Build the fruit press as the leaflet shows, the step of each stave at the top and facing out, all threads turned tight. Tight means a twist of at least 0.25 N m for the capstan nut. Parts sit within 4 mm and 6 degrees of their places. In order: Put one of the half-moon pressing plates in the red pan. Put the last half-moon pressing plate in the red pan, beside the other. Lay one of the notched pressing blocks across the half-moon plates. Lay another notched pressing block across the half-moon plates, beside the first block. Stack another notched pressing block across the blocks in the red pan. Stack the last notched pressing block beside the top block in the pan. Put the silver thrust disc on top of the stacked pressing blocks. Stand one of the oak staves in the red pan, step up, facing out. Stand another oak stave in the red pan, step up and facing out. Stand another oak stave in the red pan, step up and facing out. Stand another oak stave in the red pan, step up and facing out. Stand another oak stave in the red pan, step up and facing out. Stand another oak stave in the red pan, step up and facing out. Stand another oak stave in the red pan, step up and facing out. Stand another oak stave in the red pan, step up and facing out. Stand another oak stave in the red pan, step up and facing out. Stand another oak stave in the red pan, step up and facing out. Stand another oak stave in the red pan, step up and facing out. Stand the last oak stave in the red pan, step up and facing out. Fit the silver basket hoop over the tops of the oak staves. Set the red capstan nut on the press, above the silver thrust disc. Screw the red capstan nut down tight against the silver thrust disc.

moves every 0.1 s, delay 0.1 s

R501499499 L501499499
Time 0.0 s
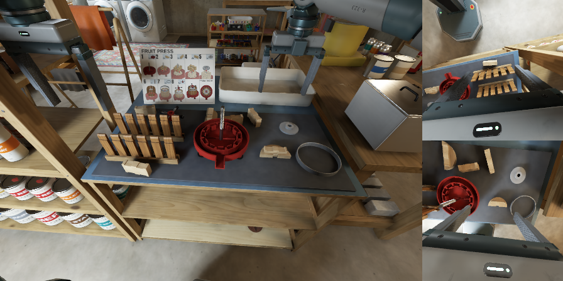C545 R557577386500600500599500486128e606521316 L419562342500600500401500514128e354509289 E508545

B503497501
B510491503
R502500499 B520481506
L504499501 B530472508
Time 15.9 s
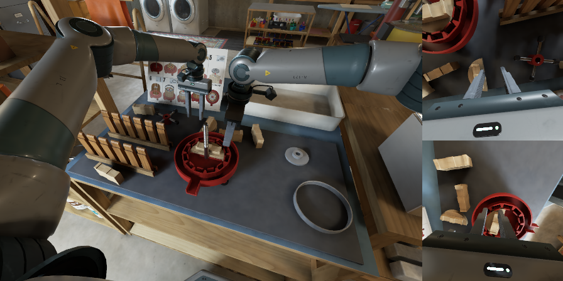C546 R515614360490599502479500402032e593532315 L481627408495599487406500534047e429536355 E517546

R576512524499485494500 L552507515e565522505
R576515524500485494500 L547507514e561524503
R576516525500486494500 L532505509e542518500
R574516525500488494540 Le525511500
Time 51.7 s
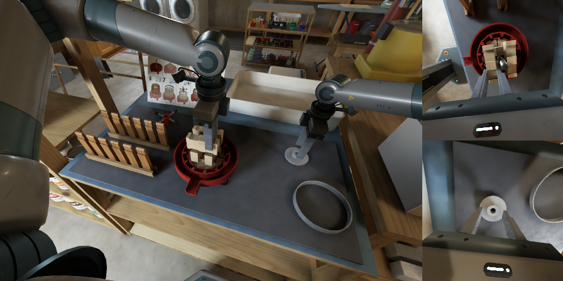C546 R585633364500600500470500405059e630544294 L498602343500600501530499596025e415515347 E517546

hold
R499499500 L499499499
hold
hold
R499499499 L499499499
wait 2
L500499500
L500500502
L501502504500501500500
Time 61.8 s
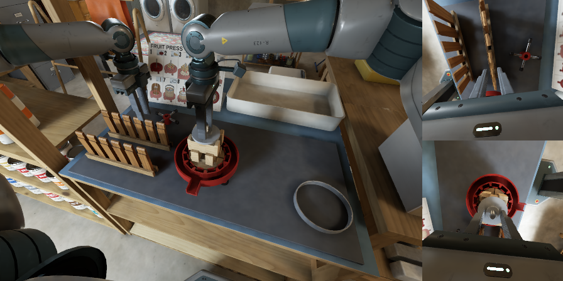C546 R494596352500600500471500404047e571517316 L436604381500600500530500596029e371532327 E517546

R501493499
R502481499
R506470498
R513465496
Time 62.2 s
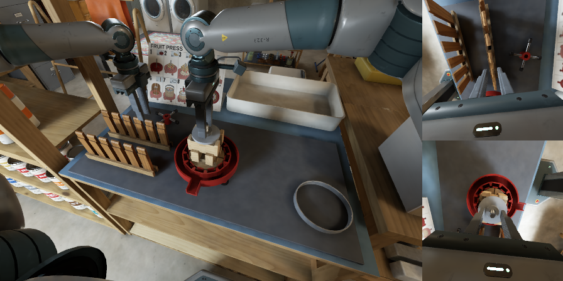C546 R494592352500600501471501404047e571515316 L436604381500600500530500596029e371532327 E517546

R523469493
R535477491
R548490489 L510497496
R559503488499500500477 L524496492
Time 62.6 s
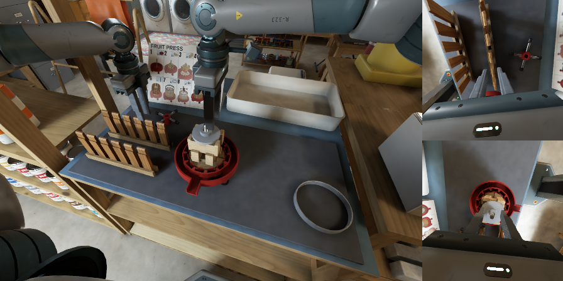C546 R503585350500600501471501404047e580510312 L437604381500600500529500596029e371532327 E517546

R565515486 L537496487
R568525486e559512484 L544499485e523491518
R568530486 L537500487
R566534486 L523501490
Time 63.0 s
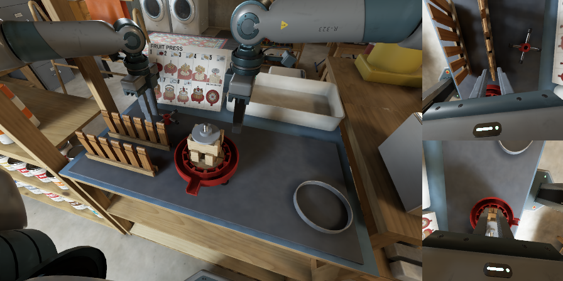C546 R523591347500600500471500404024e598513307 L448604378499600500530500596029e377529332 E517546

R565536486
R564537486
R565536486 L501499498
R565537485
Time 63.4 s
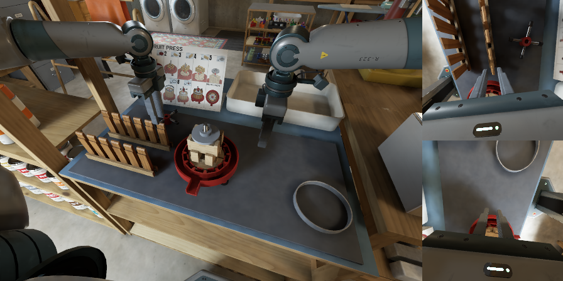C546 R543602343500600500471500404024e615521301 L450605377500600500530500596029e378529333 E517546

R566537485e548523470
R565537485
R564537485
R564537485
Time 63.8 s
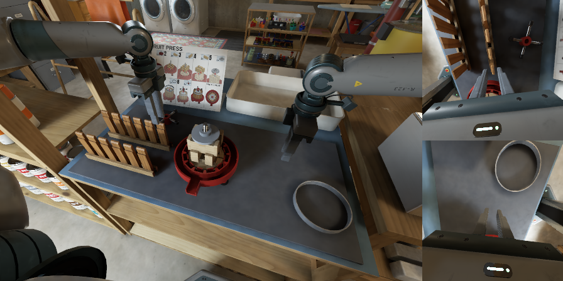C546 R563614339500600500471500404024e630528291 L450604377500600500530500596029e378529333 E517546

R564538485501500500500
R564538485
R562537486e533523463
R558535486
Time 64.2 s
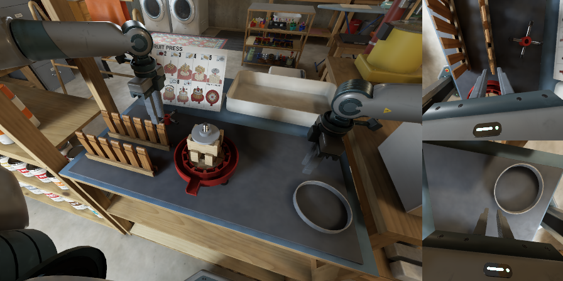C546 R580624336500600501471500404024e640534282 L450604377500600500530500596029e378529333 E517546

R545527489
R528516493
hold
R504502498
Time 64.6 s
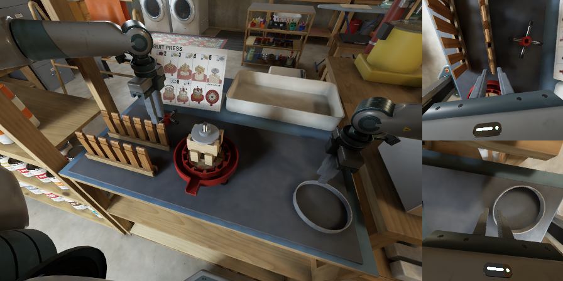C546 R593633333500600501471501404024e648540272 L450604377500600500530500596029e377529333 E517546

hold
L500499499
hold
R500499499
hold
R499499500
hold
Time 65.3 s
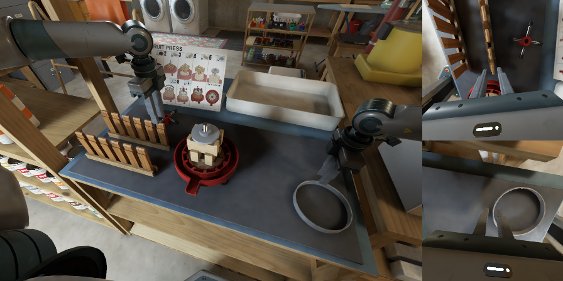C546 R593633333500600501471501404024e648540272 L450604377500600500530500596029e378529333 E517546

R499499500
hold
hold
L500506499
L500514499500500499500
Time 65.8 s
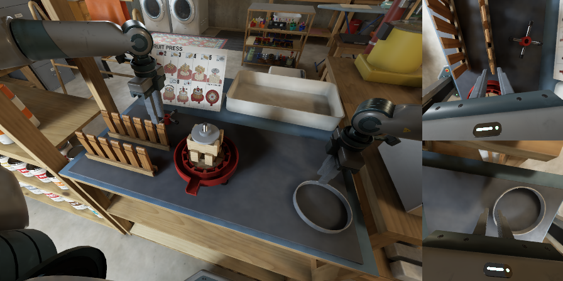C546 R593633333500600501471501404024e648540272 L450604377500600500530500596029e378529333 E517546

L500521499500499499500
L500522500
L500516500
L500509499500500500471
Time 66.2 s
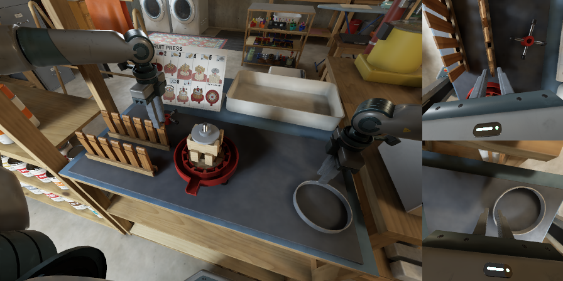C546 R593633333500600501471501404024e648540272 L450610377501600500529500596029e377532333 E517546

hold
hold
hold
L500498499
L500489499
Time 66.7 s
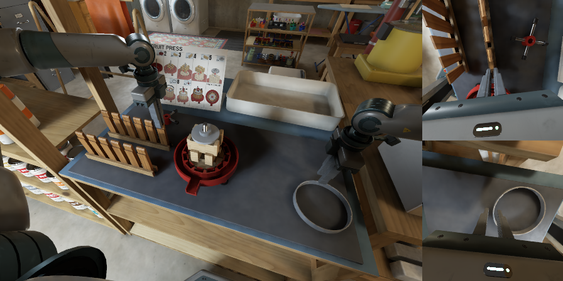C546 R593633333500600501471501404024e648540272 L450612377500600500529500596008e377533334 E517546

L500477499500499500500e502489499
L503465499500493500500e504483499
L507457500500485500500e509478501
L519452501500473500500e520474507
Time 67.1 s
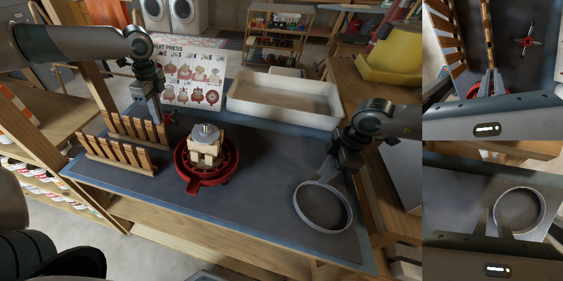C546 R593633333500600501471501404024e648540272 L451604377501600500524500597008e378529333 E517546

L532449503500463500500e531469512
L547451504500456500500e543465517
L557457504500452501500
L565466503500450500500
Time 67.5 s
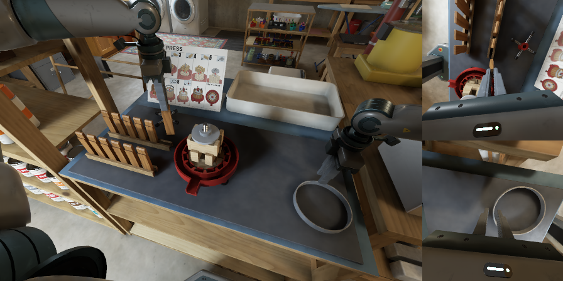C546 R593633333500600501471501404024e648540272 L460591378501600500488500599008e384521335 E517546

L570474502500449500500
L572483498500449500500e565475519
L574489494500449499500e567476516
L574495489500449499500e566477512
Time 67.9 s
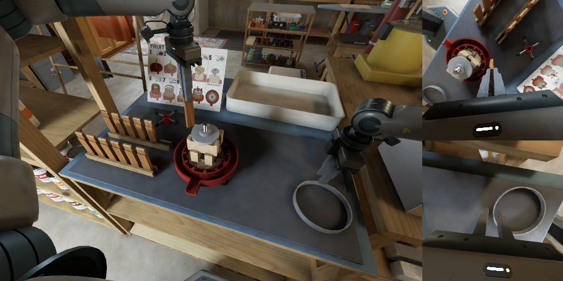C546 R593633333500600501471501404024e648540272 L481583379500600500439500579008e402512341 E517546

L572498484500449499500
L567502477500451500500
L559506471500453500500
L545511465500457500500e540486499
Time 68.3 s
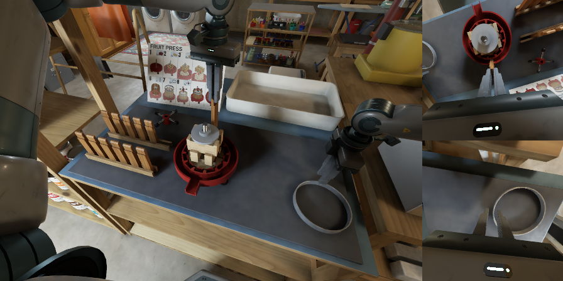C546 R593633333500600501471501404024e647540272 L503583374500600499407500537008e422505345 E517546

L529515460500461499500e526486496
L511518456500463499500
L498519457500466499500
L493515467500475500500
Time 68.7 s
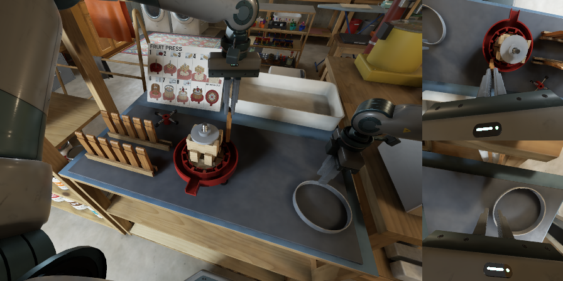C546 R593633333500600501471501404024e647540272 L512588361500600500400500491008e431499343 E517546

hold
hold
hold
hold
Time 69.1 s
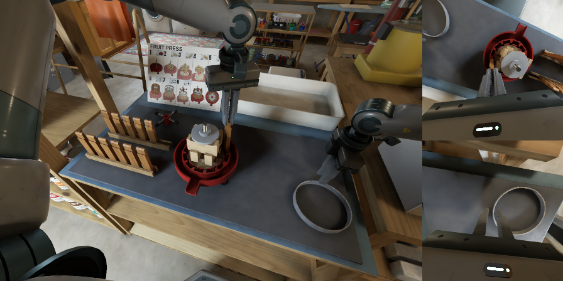C546 R593633333500600501471501404024e648540272 L511591356500600500402500479008e431498342 E517546

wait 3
L498499499
L497499500
hold
hold
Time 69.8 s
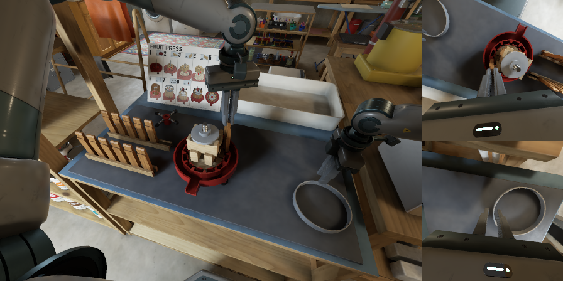C546 R593633333500600501471501404024e647540272 L511591356500600500402500479008e431498342 E517546

hold
hold
L499500499500499499500
L500501499
L501503499
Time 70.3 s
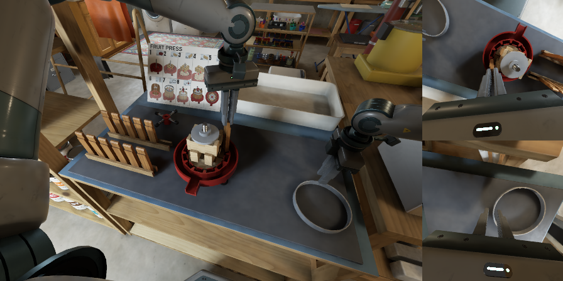C546 R593633333500600501471501404024e647540272 L511591357500600500402500478008e430498342 E517546

L501505499501499500500
L501507499
L500507499
L500507498
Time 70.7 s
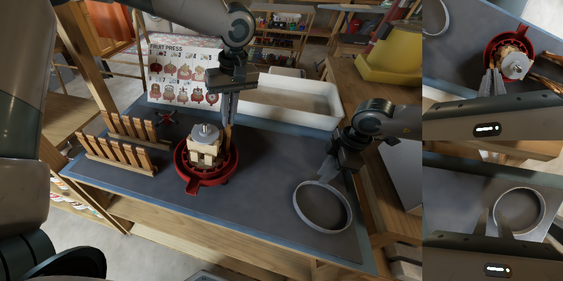C546 R593633333500600501471501404024e647540272 L511592357500600501403501477008e431498342 E517546

L500507499
L499507499
L499507499
L499507499
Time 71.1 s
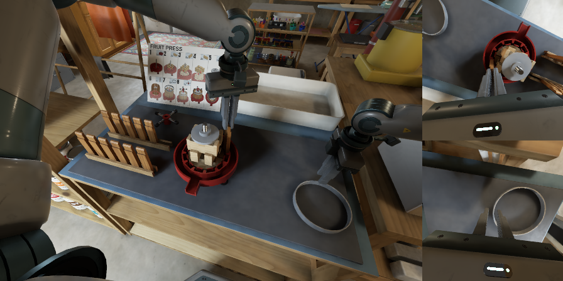C546 R593633333500600501471501404024e647540272 L511595356500600501403500477008e432500343 E517546

L499507499
L499507499
L499507499
L499506499
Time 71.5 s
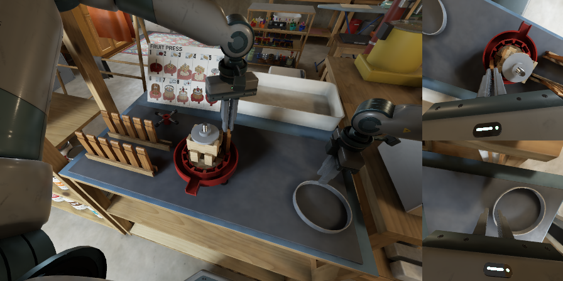C546 R593633333500600501471501404024e647540272 L511598356500600501403501477008e432501344 E517546

hold
hold
L499501499500500500510
L499501499500500500508
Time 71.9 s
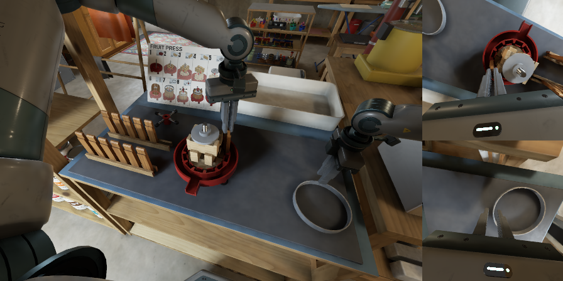C546 R593633333500600501471501404024e647540272 L511598356500600501403501477008e432501344 E517546

hold
hold
L499498499
L499490499e500496498
L499480500e498491495
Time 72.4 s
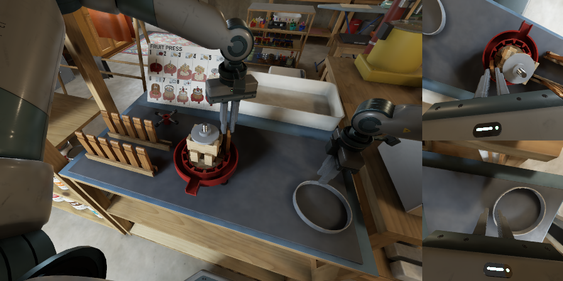C546 R593633333500600501471501404024e647540272 L511599356500600501403500477016e432501344 E517546

L494471503500498499500e493488492
L488468507500494500500
L475470513500488500500
L463477518500482500500
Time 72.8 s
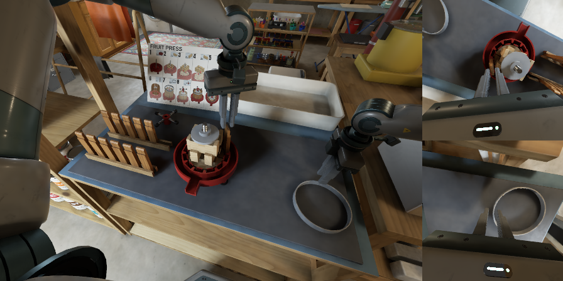C546 R593633333500600501471501404024e647540272 L510591358501600501403501474016e428497341 E517546

L449487523500477500500
L439497524500473500500e452503490
L433506524500470500500e446515493
L430512523500469500500e444522494
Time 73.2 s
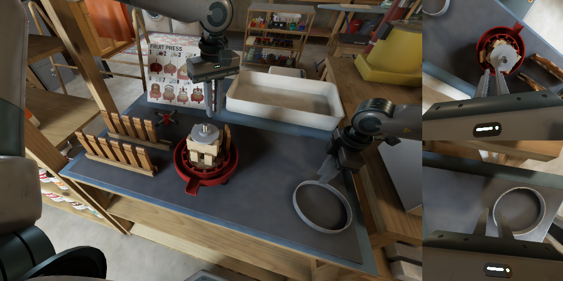C546 R593633333500600501471501404024e648540272 L495587365501600501412501452016e414497338 E517546

L430517522499468500500e441534496
L430519521499468500513e443536494
L430521520499468500500e444542493
L430522518500468501500e446540489
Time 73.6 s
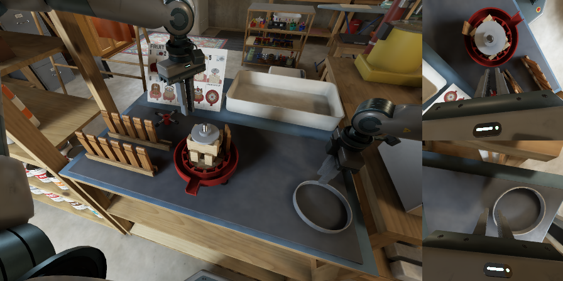C546 R593633333500600501471501404024e648540272 L476591371501600500430501428024e400504337 E517546

L430523517500469501500e450536486
L431524515500470501500e452537484
L434524514500476501500e456536483
L438523513e462533483
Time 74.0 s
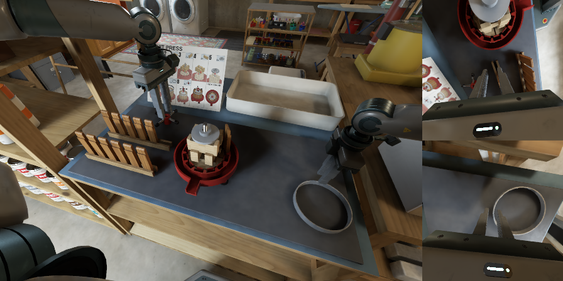C546 R593633333500600501471501404024e648540272 L455598377501600500458500409029e383516332 E517546

L453517510e474523487
L471509506e486512492
L487503502501499501500
hold
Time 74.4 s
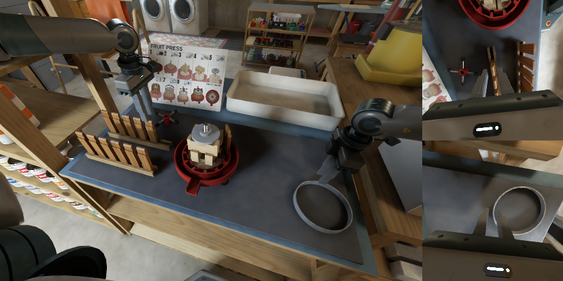C546 R593633333500600501471501404024e648540272 L439605381501600500470500405029e373525327 E517546

L500499499
L501499498500500500500
hold
L502504498
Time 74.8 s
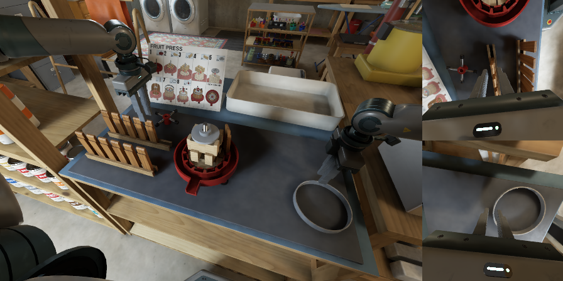C546 R593633333500600501471501404024e648540272 L438605381500600500471500404029e372525327 E517546

L503511499
L503517499
L502520499500499500500
L501516499
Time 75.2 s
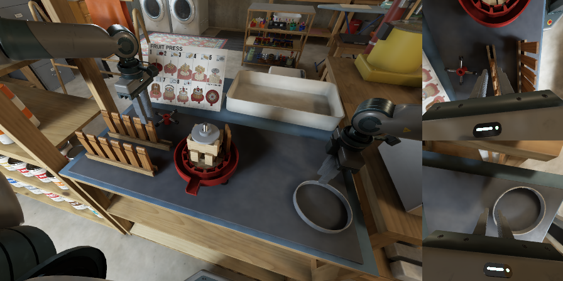C546 R593633333500600501471501404024e648540272 L439608381500600500471500404029e373526328 E517546

L501510499500500500471
L500504499500500500500
hold
hold
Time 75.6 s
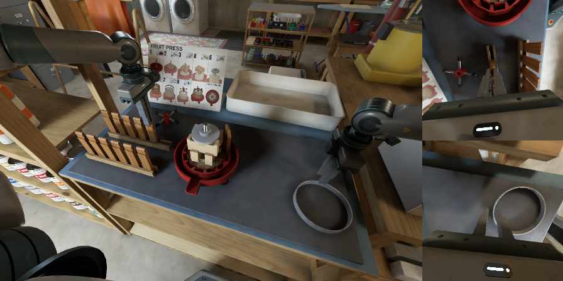C546 R593633333500600501471501404024e648540272 L439612381500600500471500404008e373528329 E517546

L500499499
L500492499
L500481499
L501471499500505500500
L503466498500512500500e503485498
L507467498500522500500
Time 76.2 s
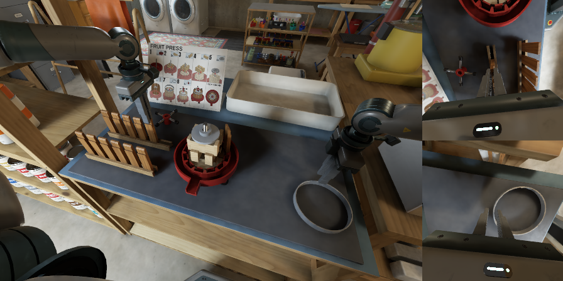C546 R593633333500600501471501404024e648540272 L439606381500600500469500405008e373525328 E517546

L511469499500532500500
L517472499500539500500
L521474499500544500500
L526476499500547500500e520489512
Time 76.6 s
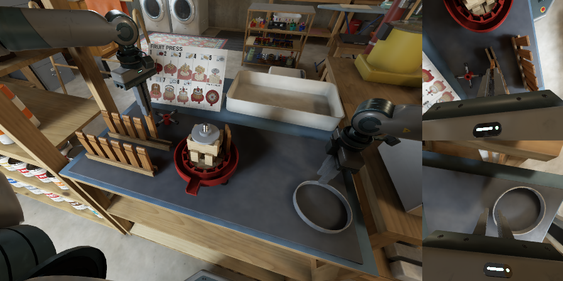C546 R593633333500600501471501404024e648540272 L441599381500600499445500417008e375523328 E517546

L530479499500548500500e523489514
L533483498500549500500e525490515
L535486498500549500500e526493516
L535489497501550500500e527495517
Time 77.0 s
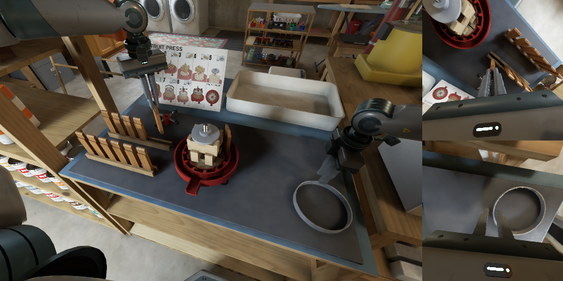C546 R593633333500600501471501404024e648540272 L450592381500600499411500454008e380519332 E517546

L536490497500550500500e527497517
L537491497500550500500e527498517
L537492496500550499500e528500517
L537494496500550499500e528500516
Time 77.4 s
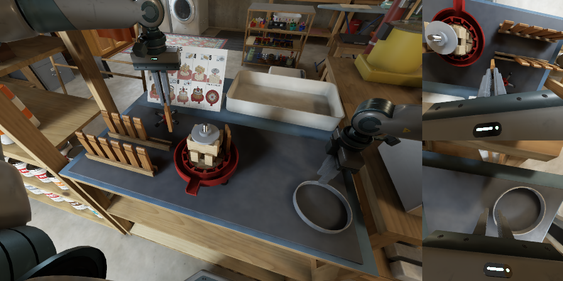C546 R593633333500600501471501404024e648540272 L461589380500600500400500505008e388518336 E517546

L537495495500550499500e528500515
L537495494501550499500e529500515
L537496493501550500500e530501515
L537497492501550500500e529502514
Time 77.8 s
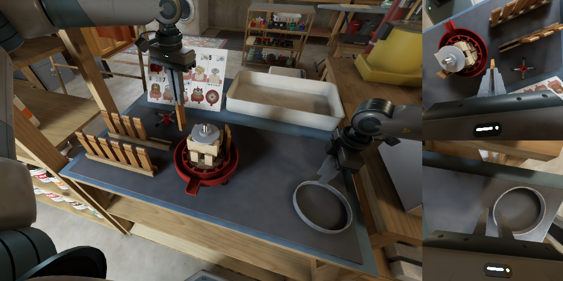C546 R593633333500600501471501404024e648540272 L472587379500600499417500555008e396517341 E517546

L536498491500550500500e530503514
L536499490500550500500e529504513
L535499488500550499500e530505513
L535500486500550499500e528506512
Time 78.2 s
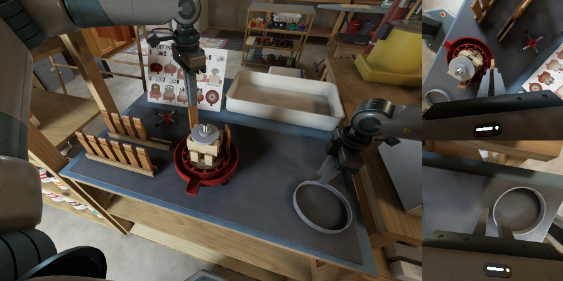C546 R593633333500600501471501404024e648540272 L485587377500600500463500593008e407518346 E517546

L534502484500550499500e527506511
L533503483500550499500
L532504482501550500500
L530505481501548500500
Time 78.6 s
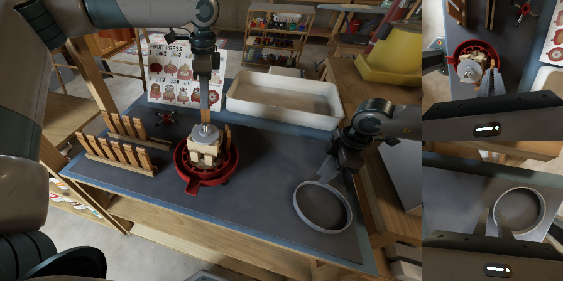C546 R593633333500600501471501404024e648540272 L495588372500600500515500599008e414520349 E517546

L528506481501545500500
L524506482500541499500e522507507
L521506483500536499500
L515504487500527499500
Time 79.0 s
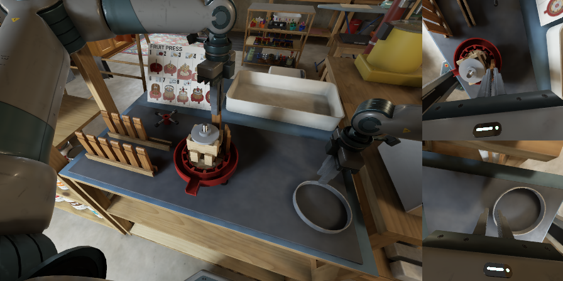C546 R593633333500600501471501404024e647540272 L503590367500600500555500583008e420522351 E517546

L509502492500516500500
L503500496
hold
hold
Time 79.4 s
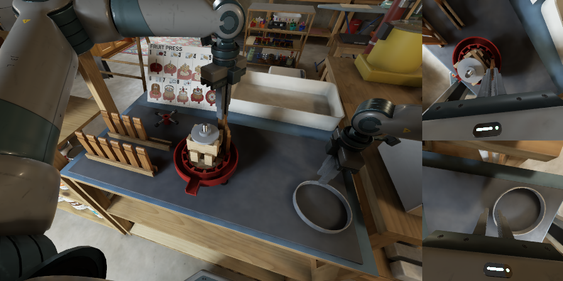C546 R593633333500600501471501404024e647540272 L507591364500600500573500568008e423522352 E517546

hold
L499500499
L498502500500501500500
L498504501
L498505501
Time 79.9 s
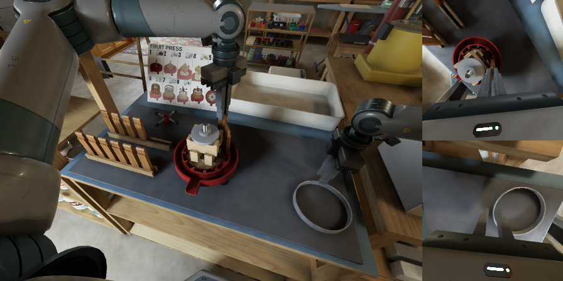C546 R593633333500600501471501404024e648540272 L507591365500600500574500568008e423523352 E517546

L498506501
L498507500
L499507499
L499507499
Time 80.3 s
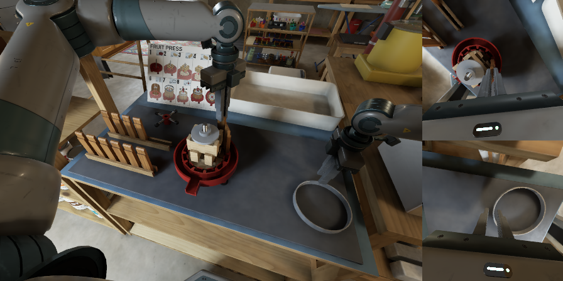C546 R593633333500600501471501404024e648540272 L507593365500600500574500567008e422524352 E517546

L499507499
L499507499
L499507499
L499507499
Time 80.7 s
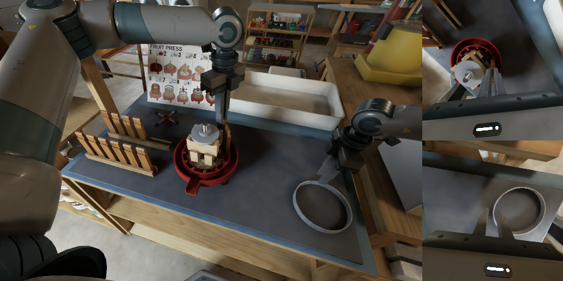C546 R593633333500600501471501404024e648540272 L507596365500600500574500567008e422526352 E517546

L499507499
L499507499
L499505499
hold
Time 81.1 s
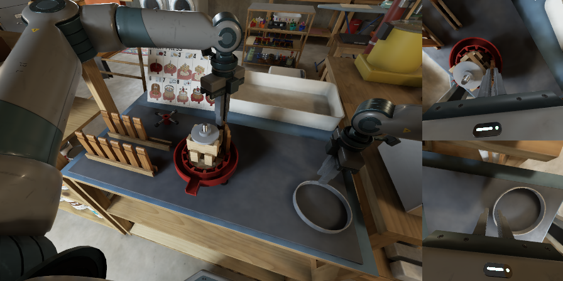C546 R593633333500600501471501404024e648540272 L507598365500600500574500567008e422527353 E517546

hold
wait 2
L499500499500500500510
L499500499500500500508
hold
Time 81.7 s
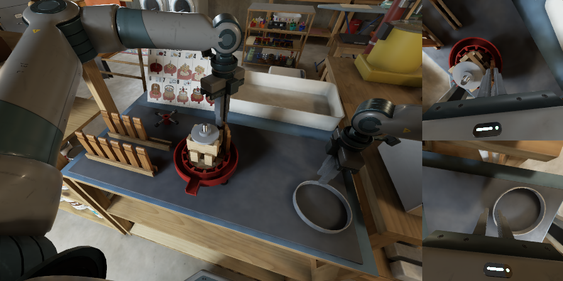C546 R593633333500600501471501404024e648540272 L507599365500600500574500567018e422527353 E517546

hold
L500494499
L499483499
L496474500
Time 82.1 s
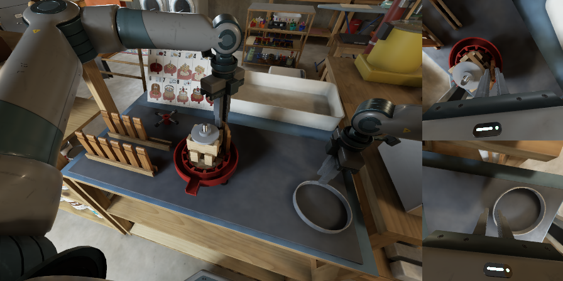C546 R593633333500600501471501404024e648540272 L507598365500600500574500567016e422527353 E517546

L488469501500499500500e491485494
L474473505500497500500e479487492
L457481509500493500500e464493489
L442490513500489500500e452501487
